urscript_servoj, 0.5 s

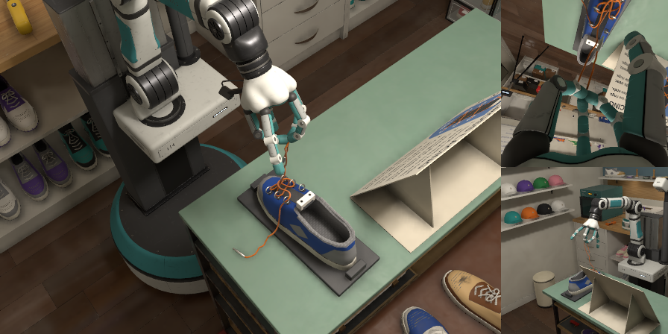R joints 0 -1 82 0 68 -56, 616 2 307, 52 0 -85, 47 83 29, 0, tips 0 -6 135, 89 -29 145, 4 4 136, -7 5 134, -89 -29 145. Torso joints 455. Base. Camera 1087 -420 1114, -48 33 -81, 66 75 -8
servoj([-0.0008, -0.0215, 1.4261, 0.0020, 1.1837, -0.9843])
rq_move(255)
set_thumb([0.000, -0.006, 0.135])
set_index([0.089, -0.029, 0.145])
set_middle([0.004, 0.004, 0.136])
set_ring([-0.007, 0.005, 0.134])
set_little([-0.089, -0.029, 0.145])
set_torso([0.455])
set_base([0.000, 0.000, 0.0000])

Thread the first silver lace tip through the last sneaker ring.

servoj([0.0157, 0.1493, 1.2562, 0.0132, 1.1864, -1.0707])
set_thumb([0.000, 0.005, 0.125])
set_middle([-0.004, -0.005, 0.128])
set_ring([0.001, -0.001, 0.127])
set_base([0.000, 0.000, -0.0003])
